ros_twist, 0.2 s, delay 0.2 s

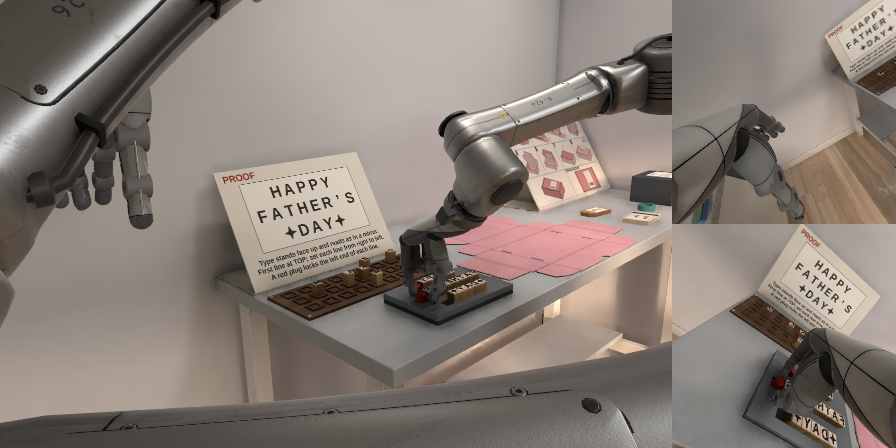R 647 -144 36, 3 0 -100, 99 -10 3, 14, tips 15 30 133, 16 72 135, 7 47 73, -11 45 65. L 585 336 280, 0 0 -100, -100 0 0, 104, tips 9 10 133, 25 -112 135, 6 -113 135, -11 -113 131. Base. Camera 142 495 364, 72 -65 -25, -68 -73 -5

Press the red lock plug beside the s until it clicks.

right_twist: {linear: {x: 0.000, y: 0.000, z: 0.000}, angular: {x: 0.00, y: 0.00, z: 0.00}}
right_gripper: {position: 0.009}
right_thumb: {thumb_x: 0.000, thumb_y: 0.000, thumb_z: 0.000}
right_index: {index_x: -0.001, index_y: -0.011, index_z: 0.001}
right_middle: {middle_x: 0.000, middle_y: 0.000, middle_z: 0.000}
right_ring: {ring_x: 0.000, ring_y: 0.000, ring_z: 0.000}
left_twist: {linear: {x: 0.000, y: 0.000, z: 0.000}, angular: {x: 0.00, y: 0.00, z: 0.00}}
left_gripper: {position: 0.104}
left_thumb: {thumb_x: 0.000, thumb_y: 0.000, thumb_z: 0.000}
left_index: {index_x: 0.000, index_y: 0.000, index_z: 0.000}
left_middle: {middle_x: 0.000, middle_y: 0.000, middle_z: 0.000}
left_ring: {ring_x: 0.000, ring_y: 0.000, ring_z: 0.000}
cmd_vel: {linear: {x: 0.000, y: 0.000}, angular: {z: 0.00}}
